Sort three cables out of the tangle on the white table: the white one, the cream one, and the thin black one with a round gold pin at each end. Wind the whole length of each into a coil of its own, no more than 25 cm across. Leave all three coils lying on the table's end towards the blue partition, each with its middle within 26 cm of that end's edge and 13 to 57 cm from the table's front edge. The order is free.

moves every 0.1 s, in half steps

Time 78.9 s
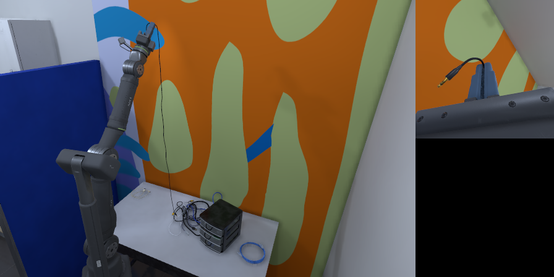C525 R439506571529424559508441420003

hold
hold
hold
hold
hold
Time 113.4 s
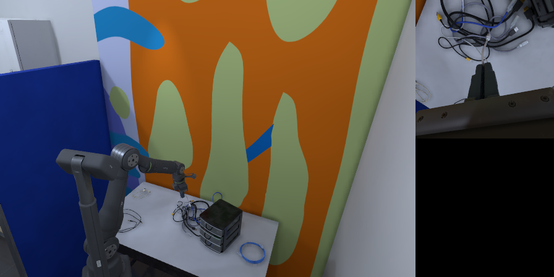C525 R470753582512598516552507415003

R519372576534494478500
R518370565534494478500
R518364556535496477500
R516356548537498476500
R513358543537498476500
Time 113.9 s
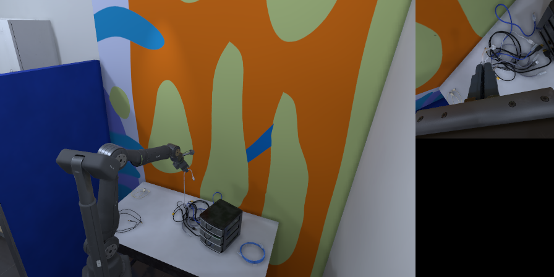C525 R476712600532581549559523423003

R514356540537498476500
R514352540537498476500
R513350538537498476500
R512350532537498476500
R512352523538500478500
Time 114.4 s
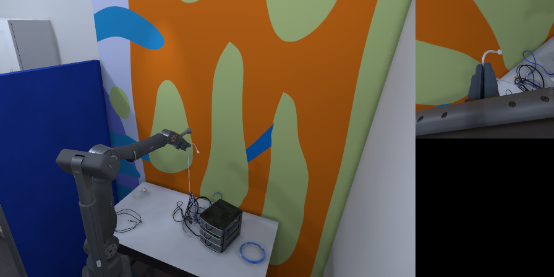C525 R479672610546552572567533433003

R511348517540500477500
R508346512535500477500
R507352505528500481500
R506354503517500489500
R508364503
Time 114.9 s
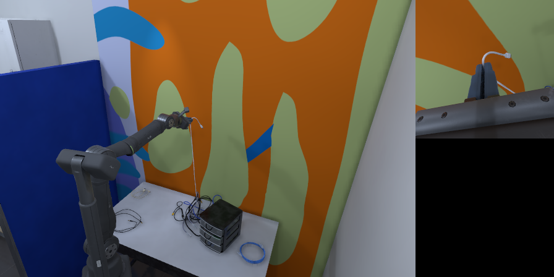C525 R482631612552525581572538442003

R508378503502502499500
R505398502
R504420503500500500500
R503444501498500501500
R503470501
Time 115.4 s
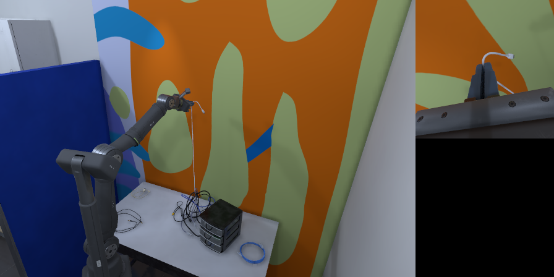C525 R483610612553526581572537441003

hold
hold
hold
hold
hold
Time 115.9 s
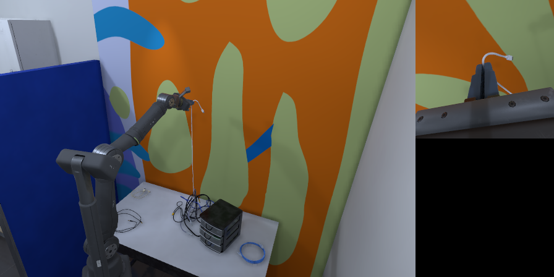C525 R483609612553526581572537441003

hold
hold
hold
hold
hold
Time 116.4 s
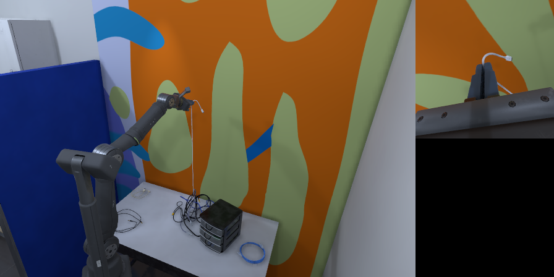C525 R483609612553526581572537441003

hold
hold
R500512500
R500578500502500499500
R500650500504500498500
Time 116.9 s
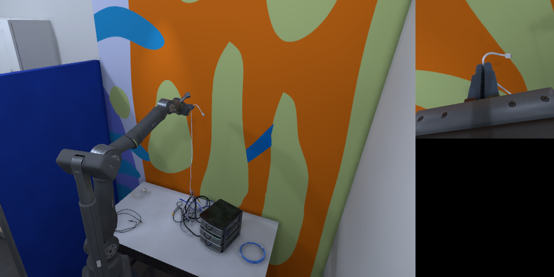C525 R483621612553525581572538441003

R499652498
R500516500
R500376500496500502500
R499360498
R500502500500500500500
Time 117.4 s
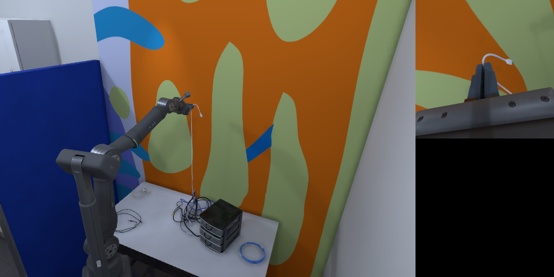C525 R483614612553526581572537441003

R501630502504500498500
R500626500
R499486498
R500360500496500502500
R499352498
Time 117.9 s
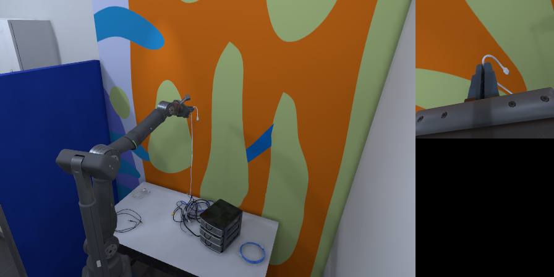C525 R483615612553526581572537441003

R500424500
hold
R500500500
hold
hold
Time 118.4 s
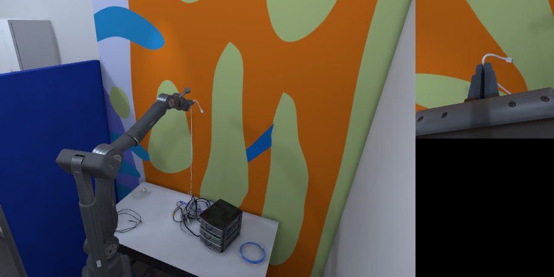C525 R483609612553525581572537441003

hold
hold
hold
hold
hold
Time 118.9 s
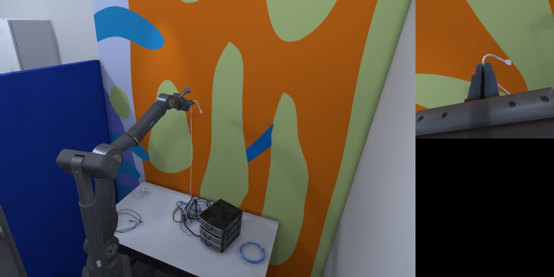C525 R483609612553525581572537441003

hold
hold
hold
hold
hold
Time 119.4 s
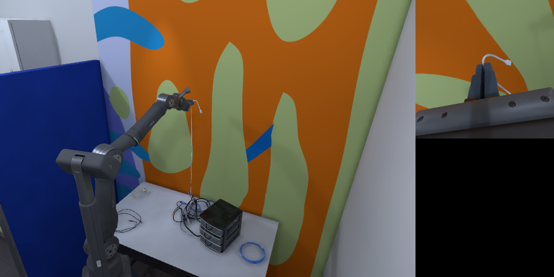C525 R483609612553525581572537441003

hold
hold
hold
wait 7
R521490496500504500500
R545482490502506499500
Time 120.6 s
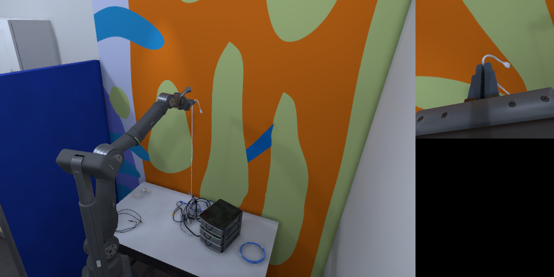C525 R486608611554525580571537440003

R569474485502510499500
R583458477504514498500
R594434476512516492500
R593406474520514483500
R565394482526510477500
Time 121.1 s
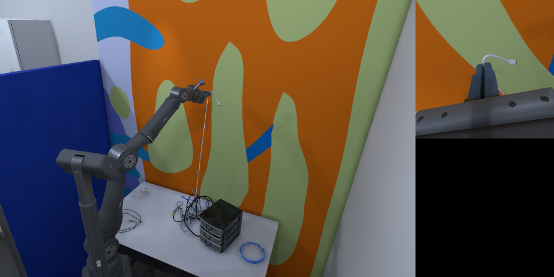C525 R506594606564516575566538436003

R536394488530506475500
R518410491525504478500
R512436494519502484500
R505466497
hold
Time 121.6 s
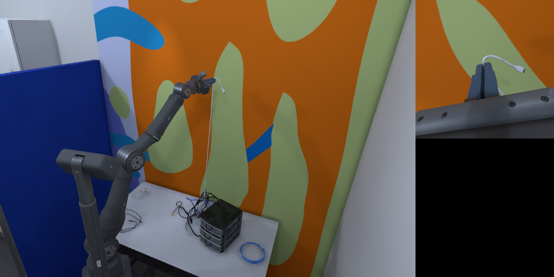C525 R512573604567492574571539441003

hold
hold
hold
hold
hold
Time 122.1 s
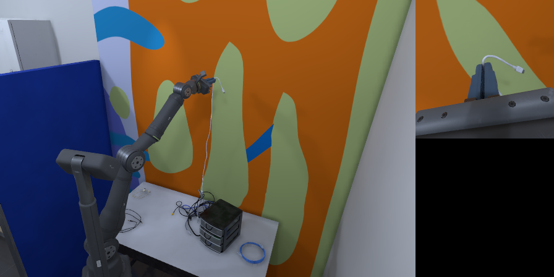C525 R512574604567491574571539441003

hold
hold
hold
hold
hold
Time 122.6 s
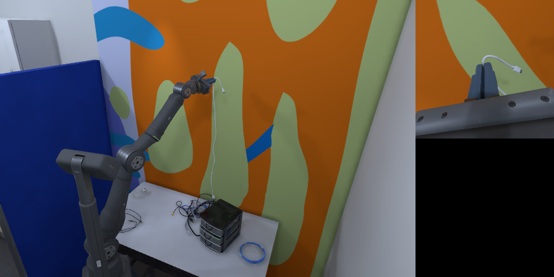C525 R512574604567492574571539441003

hold
hold
hold
hold
hold
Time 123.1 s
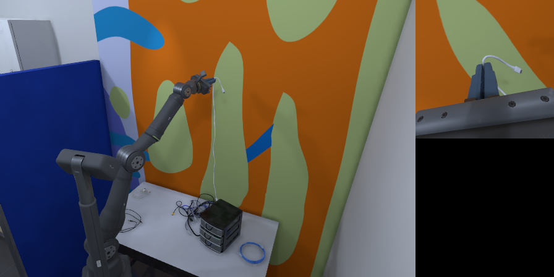C525 R512574604567492574571539441003

hold
hold
hold
hold
hold
